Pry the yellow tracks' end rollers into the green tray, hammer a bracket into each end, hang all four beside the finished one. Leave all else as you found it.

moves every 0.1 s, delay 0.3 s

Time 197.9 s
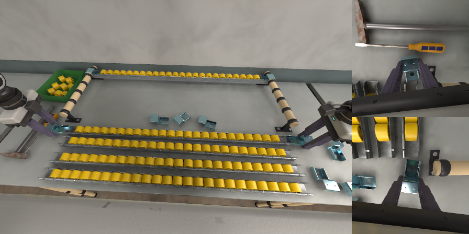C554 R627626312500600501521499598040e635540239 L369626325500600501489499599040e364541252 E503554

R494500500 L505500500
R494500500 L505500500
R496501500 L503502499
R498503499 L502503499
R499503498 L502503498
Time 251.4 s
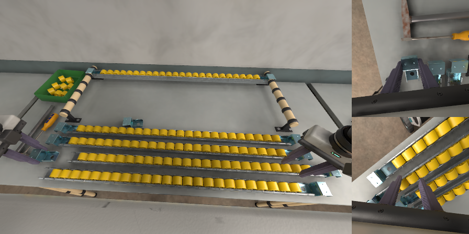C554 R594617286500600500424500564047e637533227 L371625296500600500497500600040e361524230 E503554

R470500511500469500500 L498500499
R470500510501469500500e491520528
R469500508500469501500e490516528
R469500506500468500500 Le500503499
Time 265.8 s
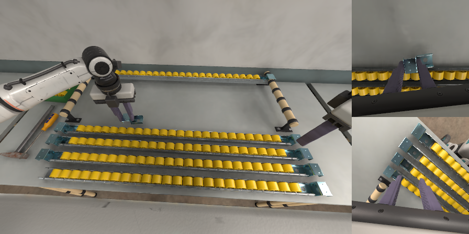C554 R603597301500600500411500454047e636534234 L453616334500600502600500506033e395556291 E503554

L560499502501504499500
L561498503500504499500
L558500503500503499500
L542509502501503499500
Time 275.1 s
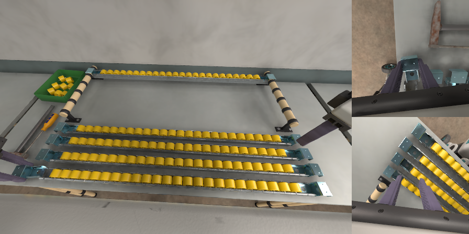C554 R603597301500600500411500454047e636534234 L367625282500600501490499600040e364511223 E503554

L508500498
L506502498
L502503499
L501502495
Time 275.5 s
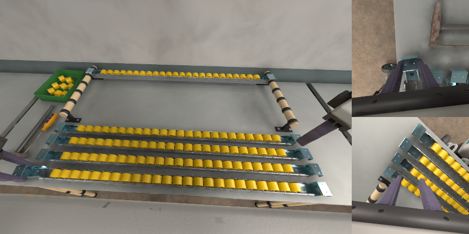C554 R603597301500600500411500454047e636534234 L368625282500600501490499599040e364511223 E503554

L501501491
L502501493500501500500
L503501498499504500500
L504500504499508500500
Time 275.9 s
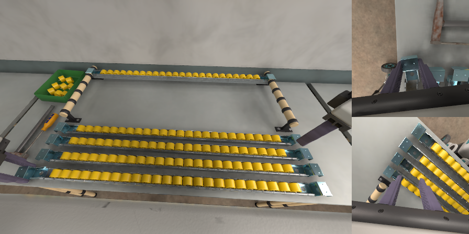C554 R603597301500600500411500454047e636534234 L369626280500600501489499599040e365510222 E503554

L506500507500510500500
L508499507500508500500
L510499506500506500500
L512499504
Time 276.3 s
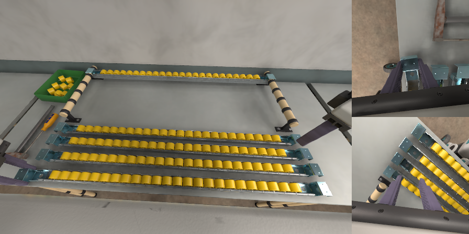C554 R603597301500600500411500454047e636534234 L371626280500600500497500600040e364511223 E503554

L513500502
L508500501
hold
hold
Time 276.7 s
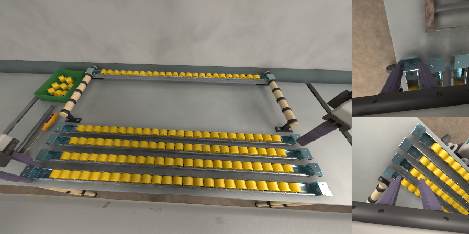C554 R603597301500600500411500454047e636534234 L375626282500600499505501600040e364512224 E503554

L500500501500500500510
L500500501500500500505
hold
hold
hold
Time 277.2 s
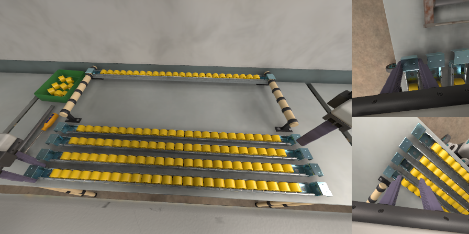C554 R603597301500600500411500454047e636534234 L377626282500600499505501600040e364512225 E503554

hold
hold
hold
R496501502500499500500 L500497499
R477505509500492500500 L500484500500499500500
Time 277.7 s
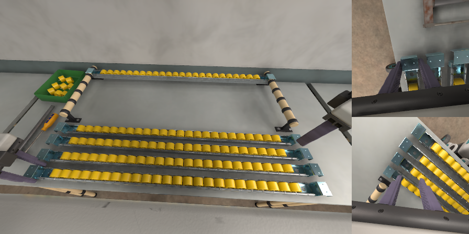C554 R603597301500600500411500454047e636534234 L377626282500600500505500600045e364512224 E503554

R456510517500484500500e492513539 L498471503500497500500
R446512520500480500500 L492474512500488500500
R445512521500480500500 L485485522500478500500
R445513521500481500500 L481494527500473500500
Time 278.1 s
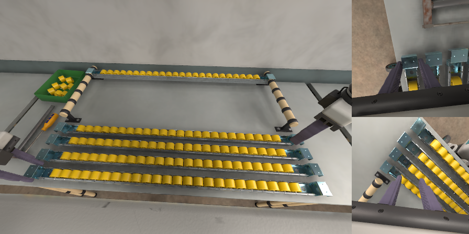C554 R593600305499600500417499444047e634538243 L376619283500600500503500600045e365509222 E503554

R445512521500481500500 L481499529500471500500
R445512520501480500500 L481500529500471500500
R445512521501480501500 L480500529500471500500
R445512521500481501500e462509541 L480501529501471501500
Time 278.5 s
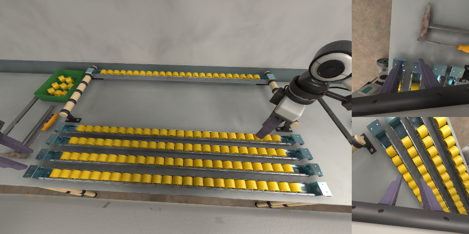C554 R569605314500600499438499422047e625546265 L369615293500600500466500594045e363515226 E503554

R445512521500481500500 L480502529501471501500
R445512521501480500500 L480501529500471500500
R445512520501480501500 L480502529500471500500
R446512521501481501500 L480502529501471501500
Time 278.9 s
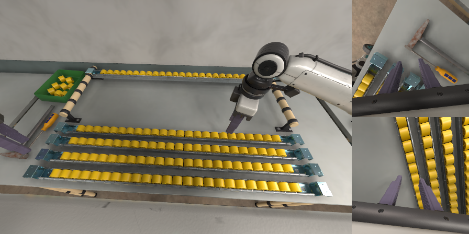C554 R545610323500600499463499407047e607550283 L360615306500600500429500570045e361525234 E503554

R449511520501482501500 L481502529501471501500
R468507512501489501500 L480502529500471501500
R489502504 L482502527500473500500
L490501517501483501500
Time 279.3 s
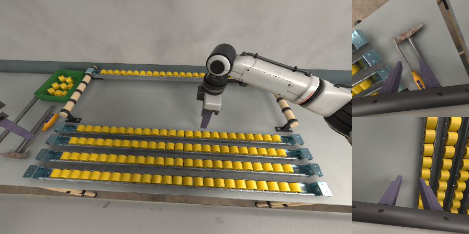C554 R522615332500600499492499400047e587553295 L352616318500600500406500533045e363538245 E503554

L496500506
R501500499500500500500 L498500500500500501500
L499500500
hold
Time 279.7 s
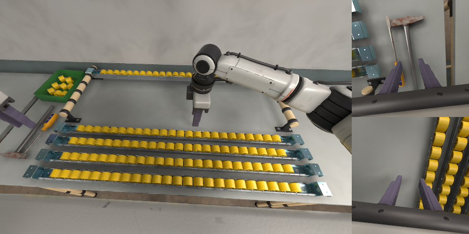C554 R519616333500600500495500400047e584553295 L347617326500600500400500507045e365545253 E503554

hold
R500500500
B496500500
B484500500
L500499499 B470500500
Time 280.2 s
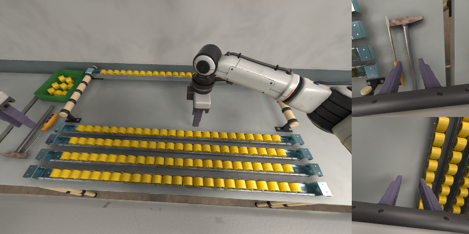C554 R519616333500600500495500400047e584553296 L347617326500600500400500507045e365545253 E503554

B463500500
B469500500
B484500500
hold
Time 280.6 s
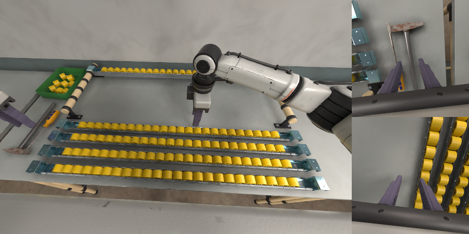C554 R519616333500600499495499400047e584553293 L347617326500600500400500507045e365545251 E503554

hold
hold
hold
hold
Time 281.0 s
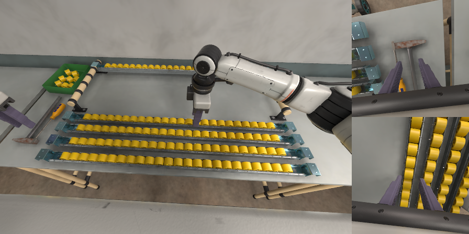C554 R519616333500600500495500400047e584553295 L347617326500600500400500507045e365545253 E503554

hold
L498514501
L496527502500499500500
L497528502
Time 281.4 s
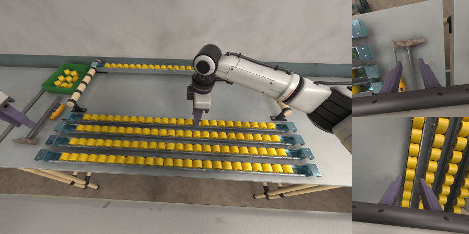C554 R519616333500600500495500400047e584553295 L347617326500600500400500507045e365545253 E503554

L499521501
L500511500
hold
hold
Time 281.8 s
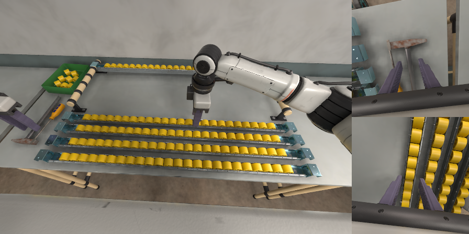C554 R519616333500600500495500400047e584553295 L345626326500600500400500507045e367549255 E503554

hold
L500500500500500500460
L500500500500500500460
L500500500500500500460
hold
L500500500500500500463
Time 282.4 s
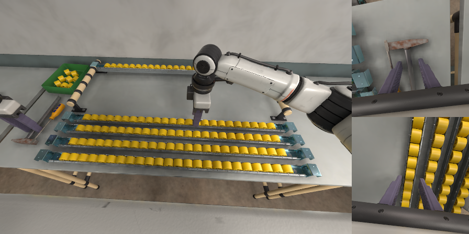C554 R519616333500600500495500400047e584553296 L345628327500600500400500507045e367549255 E503554

hold
hold
hold
R500506500 L496500500
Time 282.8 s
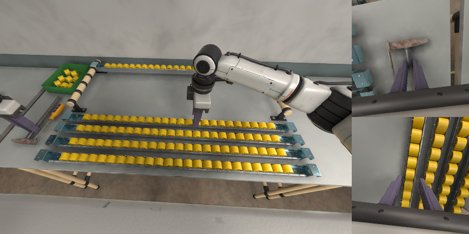C554 R519616333500600500495500400047e584553295 L346628327500600500400500507015e367549255 E503554

R500516501 L490500500
R499523502 L488495501
R499525501 L490488501
R500519499 L494479502
R501509500 L498470503501500501500
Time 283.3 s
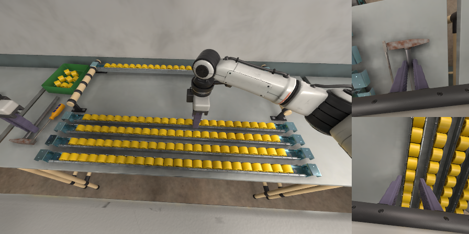C554 R519622333500600499495499400047e584556295 L342628327500600500400500507015e368550257 E503554

L503469515503500503500
L507474532506500506500
L511480544508500507500
L511483549510500508500
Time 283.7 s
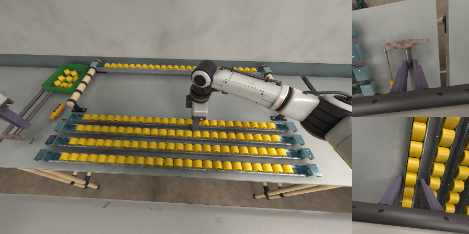C554 R519627333500600500495500400047e583558294 L341617330498600502400498506015e367547257 E503554

L510488546510500508500
L508494539508500507500
L505503526506500505500
L502515511
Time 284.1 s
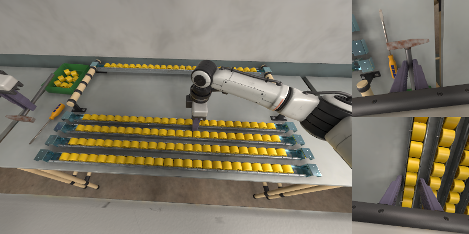C554 R519627333500600500495500400047e583558294 L346610349486598515401485505015e372549266 E503554

L500517501
L500509499
hold
hold
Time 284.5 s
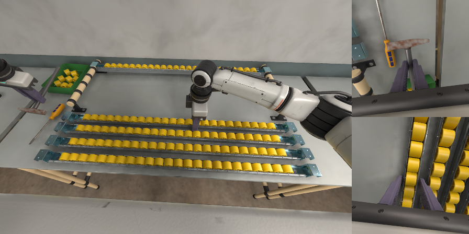C554 R519627333500600500495500400047e583558294 L347615356482596520402481504015e374551269 E503554

hold
hold
R500500500500500500460 L501499502500501501500
R500500500500500500460 L501498505
R500500500500500500460
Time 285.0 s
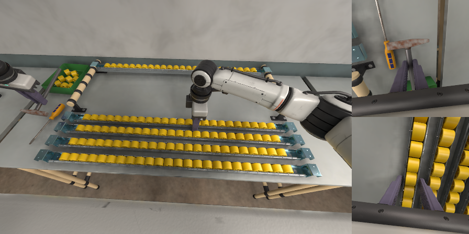C554 R519627333500600500495500400047e583558294 L347615356482596520402481505015e374552269 E503554

L500499501501500500500
R500500499500500500490
R500500499500500500490 L506500499
R500500499500500500490 L537505498e497503494
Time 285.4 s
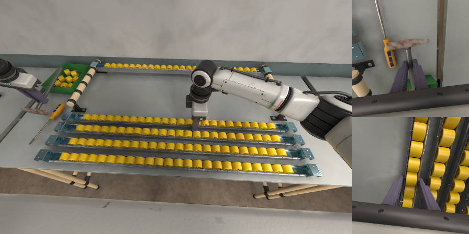C554 R519627333500600500495500400039e583558294 L347615357481596520402480505015e375552270 E503554

L571512496e498507493
L547508497e500505497
L476495501e500496503
L439488503e500491506
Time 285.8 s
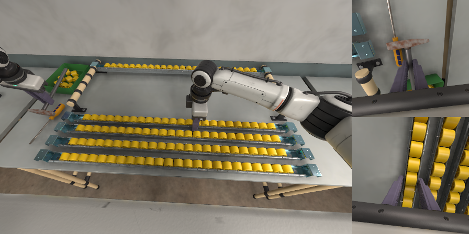C554 R519627333500600500494500400040e583558294 L363618357481596521402479505015e374553267 E503554

L491497499e499498500
L558508497e500508496
L542506497e500505498
L469493501
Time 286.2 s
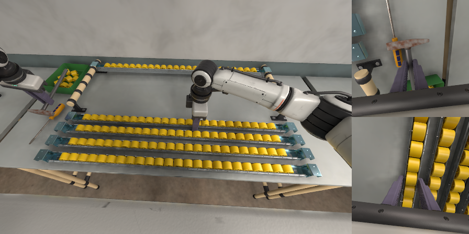C554 R520627333500600500494500400040e584558294 L355617357483596521402481505015e374552268 E503554

L429485504
L449489502500500499500
L483495501
hold
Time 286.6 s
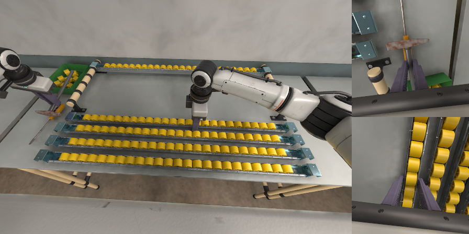C554 R520627333500600500494500400040e584558294 L352616357482596520402481505015e374552269 E503554

hold
hold
R499500500500500500510
R499500500500500500507
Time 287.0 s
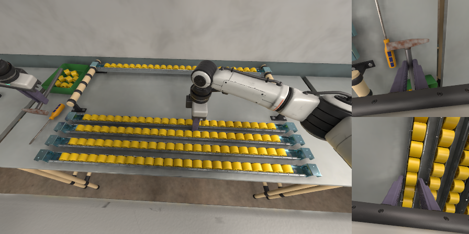C554 R519627333500600500494500400040e583558294 L347615357481596520402480506015e374551270 E503554

hold
hold
hold
R501488500 L500498492500500499500
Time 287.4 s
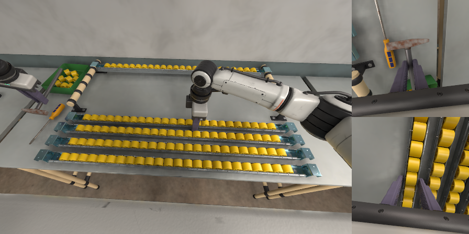C554 R519627333500600500494500400049e583558294 L347615357482596520402480506015e374551270 E503554

R501469500 L498497480500500498500
R500467485 L496499470500500497500
R498482463 L497504467500500496500
R498501460 L499505476
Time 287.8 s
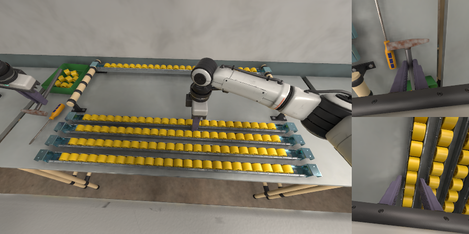C554 R519621333500600500494500400047e584556295 L347615353483596520402481505015e372550265 E503554

R499514474 L499501489
R500523489
R500526496e499508497
R500520499
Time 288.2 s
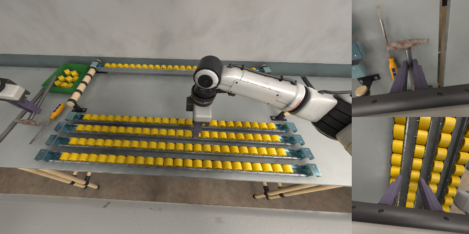C554 R518619320500600501494501400047e588557293 L346617344486597521401485505015e367548256 E503554

R500509500
hold
hold
R500499500500500500460 L501499500501500503500
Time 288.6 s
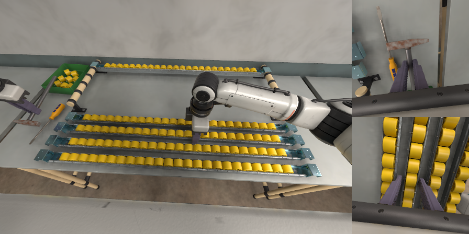C554 R518627319500600500494500400047e588560291 L346617343486597520401485505015e367548256 E503554

R500499500500500500460 L500499500503500506500
R500500500500500500460 L500499500502500505500
hold
hold
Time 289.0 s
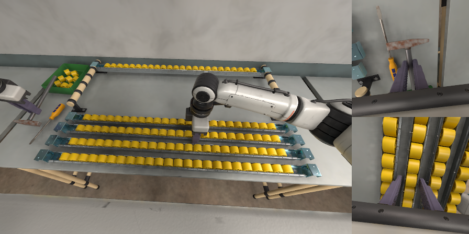C554 R518627319500600500494500400047e588560291 L346617344482596522402480505015e366547254 E503554

R500500500500500500490 L507500499
R500500500500500500490 L546505497
R500500500500500500490 L572509495
L517502499
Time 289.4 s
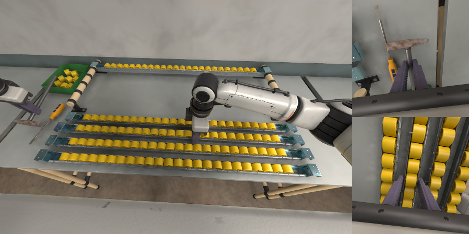C554 R518627319500600500494500400040e588560291 L347617344480595523402479505015e366547254 E503554

L451493503
L484497500
L553506496e501503502
L524501499e500499501
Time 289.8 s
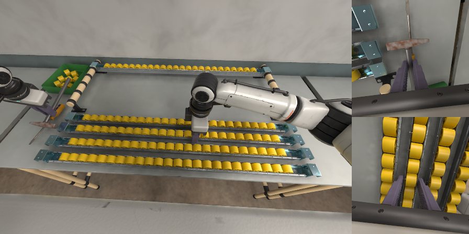C554 R518627319500600500494500400040e588560291 L353618343481596522402479505015e366548253 E503554

L446491504500500500500e499494501
L432490503
L469495500
hold
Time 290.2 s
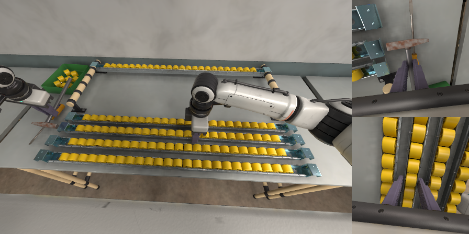C554 R518627319500600500494500400040e588560291 L353618343480595522402479505015e366547253 E503554

hold
R500500500500500500510
R500500500500500500507
L500498500
